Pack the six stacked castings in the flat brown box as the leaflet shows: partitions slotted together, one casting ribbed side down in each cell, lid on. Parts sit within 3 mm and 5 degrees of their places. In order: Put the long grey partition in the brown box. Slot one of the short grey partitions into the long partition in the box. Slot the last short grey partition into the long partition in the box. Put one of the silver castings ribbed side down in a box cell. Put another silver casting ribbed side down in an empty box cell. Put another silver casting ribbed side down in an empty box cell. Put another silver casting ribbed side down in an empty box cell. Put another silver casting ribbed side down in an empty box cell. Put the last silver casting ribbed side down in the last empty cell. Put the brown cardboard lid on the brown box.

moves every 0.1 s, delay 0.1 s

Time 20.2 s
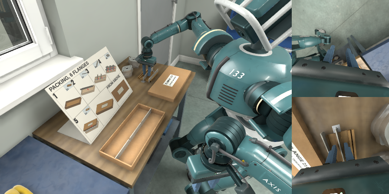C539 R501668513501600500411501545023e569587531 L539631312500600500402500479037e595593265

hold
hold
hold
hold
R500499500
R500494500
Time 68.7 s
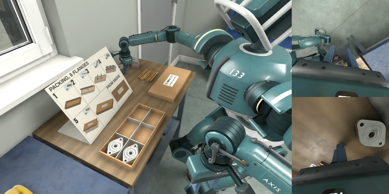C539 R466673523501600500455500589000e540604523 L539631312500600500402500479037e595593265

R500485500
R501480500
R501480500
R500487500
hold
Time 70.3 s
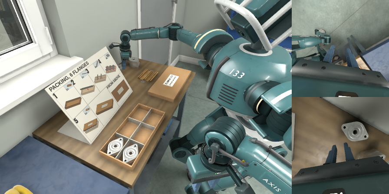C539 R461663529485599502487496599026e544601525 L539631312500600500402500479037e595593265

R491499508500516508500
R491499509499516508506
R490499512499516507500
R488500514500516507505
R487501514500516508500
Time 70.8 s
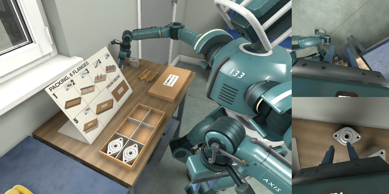C539 R455663535471595510522497597045e545601526 L539631312500600500402500479037e595593265

R487501515500515507503
R489501513500512506500
R492501509500508505500
R496500505500504502500
hold
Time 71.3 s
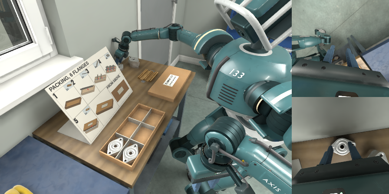C539 R450663541464592516541500591048e543602525 L539631312500600500402500479037e595593265

hold
hold
hold
R501509500
R502516501
R502516501
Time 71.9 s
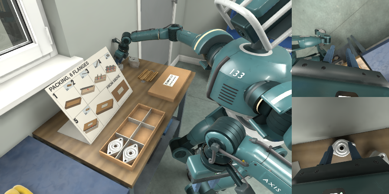C539 R450667541465592516541500591048e543603525 L539631312500600500402500479037e595593265

R502511499
R508506493
R516506488
R520506485
R522506484
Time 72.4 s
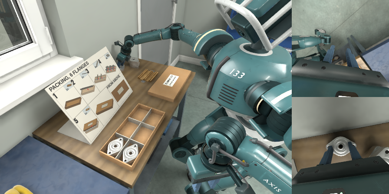C539 R455668537464592517541499591048e548600527 L539631312500600500402500479037e595593265

R523506484
R522506484
R520505485
R518504487499500499504
R512498492498501498500
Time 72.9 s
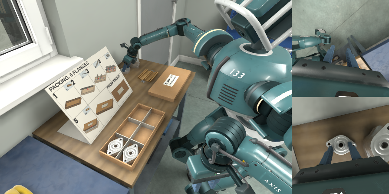C539 R466668530463591517541499591048e557594530 L539631312500600500402500479037e595593265

R505491497497504498505
R500490500496509498500
R500495500495513496504
R501499500495516495500
R501499500495517496504
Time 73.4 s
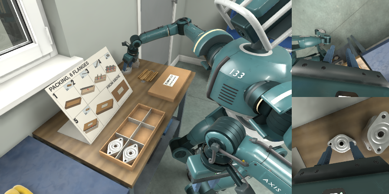C539 R467666529472595516558503582057e555595529 L539631312500600500402500479037e595593265

R501499500494517496500
R501500500494516495504
R500499500494516495500
R500499500494517496504
R501499500495517496500
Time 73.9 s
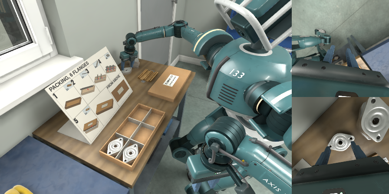C539 R468665529485598512581505558069e550598528 L539631312500600500402500479037e595593265

R501499499495516496505
R500499499495516496500
R500500499494517495504
R501499500494517495500e491500497
R500499499495516496500
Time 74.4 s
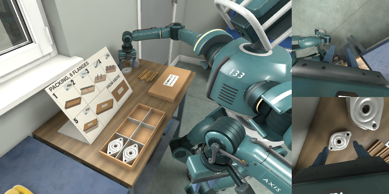C539 R468665529496600504596502529078e545601526 L539631312500600500402500479037e595593265

R500498499496513497500
R501500499497509497500
R500500500498505499500
R500500500499501500505
R500500501500500500500
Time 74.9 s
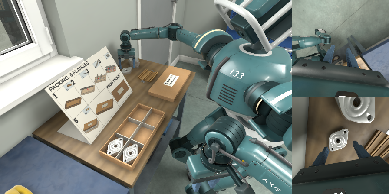C539 R468664528500600500599500514082e543601525 L539631312500600500402500479037e595593265

hold
R500500500500500500497
hold
hold
R500500500
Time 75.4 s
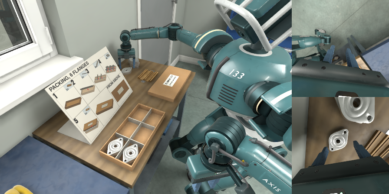C539 R468664528500600500599500514080e543601525 L539631312500600500402500479037e594593265

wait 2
R499502501500504500500
R498505502500509500503
R497506503500512500500
R497507504500513500496
R497507504500513500500
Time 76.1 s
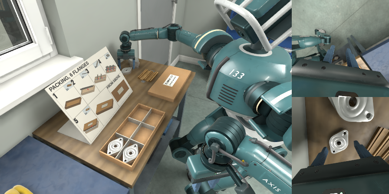C539 R467667530500600500600500497079e541602524 L539631312500600500402500479037e594593265

R497508503500512500500
R498512502500508500500
R499515501
R500510500
hold
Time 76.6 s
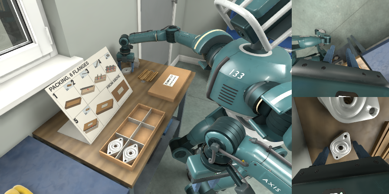C539 R466672531500600500599500485076e540604523 L539631312500600500402500479037e595593265

R500500500
R500500500500500500460
R500500500500500500460
R500500500500500500460
R500500500500500500460
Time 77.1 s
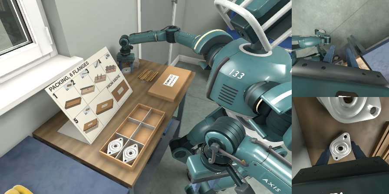C539 R466673531500600500599500485063e540604523 L539631312500600500402500479037e595593265

R500499500500500500490
R500493500500500500490
R500485500500500500490
R500479500
R500478500
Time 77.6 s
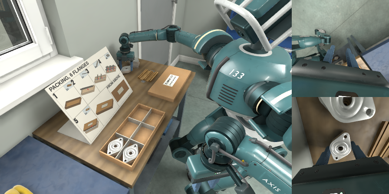C539 R466667531500600500599500485063e541603524 L539631312500600500402500479037e594593265

R500486500
R500495500
hold
hold
R503487497500499500500
R508476491
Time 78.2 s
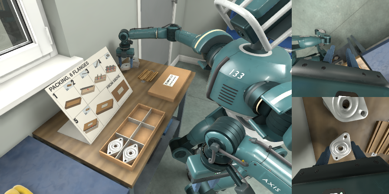C539 R466663530501600500599499485063e541601524 L539631312500600500402500479037e594593265

R520480478500497500500
R532491465500494500500
R536496460500493500500
R535497457499494499500
R533498455499494499500
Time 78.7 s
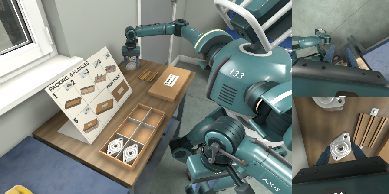C539 R480655515499600501600501494063e555595530 L539631312500600500402500479037e594593265

R531498453499493499500
R528498452499493499500
R525498451500493499500
R521498450500494500500
R518499448499494500500
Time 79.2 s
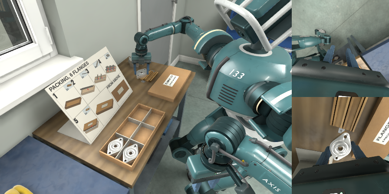C539 R495654488500600501600500507063e557594530 L539631312500600500402500479037e594593265

R514499448499493499500
R510499447500493499500
R506499446500493500500e459519482
R502500446499494500500e455517475
R498500446499494500500
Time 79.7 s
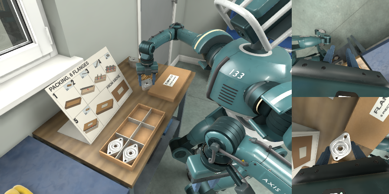C539 R501654459500600500598500519063e537603522 L539631312500600500402500479037e595593265

R494501447500493500500
R491501448500493500500
R487501448499494500500
R484501449499494500500
R481501450500493500500e469505453
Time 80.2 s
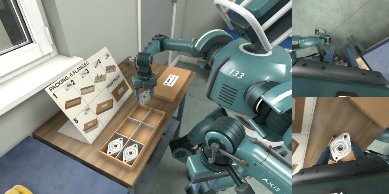C539 R496654429500600500595500531063e513612498 L539631312500600500402500479037e594593265

R478501450500493500500e473502452
R476502451499494501500e478501452
R474502453499494501500
R474504457499494500500
R482512471499496501500
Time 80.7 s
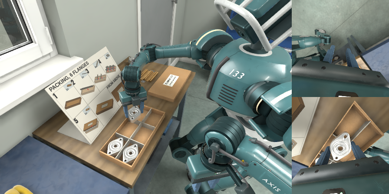C539 R483656402501600500590499543063e501613471 L539631312500600500402500479037e594593265

R491519487499498501500
R497514497
R499504500
hold
hold
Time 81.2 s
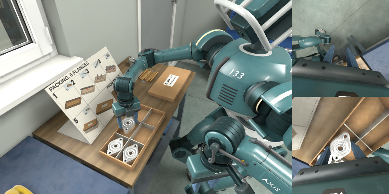C539 R479661396500600500589500545063e501615468 L539631312500600500402500479037e595593265

hold
R500507500
R500514500
R500518501
R500518500
R500516500
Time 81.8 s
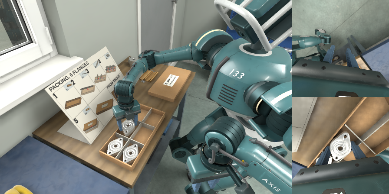C539 R479668397500600500589500545063e502619468 L539631312500600500402500479037e595593265

R501511500
R500505500
hold
hold
R500503500500500500514
